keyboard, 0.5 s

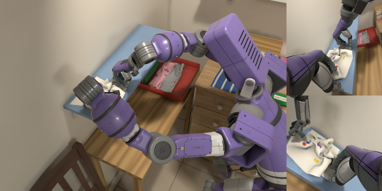R -122 797 811, -3 100 1, -89 -3 46, 15, tips 15 32 124, 21 62 125, 4 62 125, -13 63 122. L -193 756 655, 0 100 1, 19 1 -98, 33, tips 15 -23 124, 21 -71 125, 4 -71 126, -12 -72 122. Base. Camera 1168, -3 73 68, 100 4 0

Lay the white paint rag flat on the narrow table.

R> a2 f9 e3 z19 thumb 0 -6 0 index 0 5 0 middle 0 6 0 ring 0 5 0
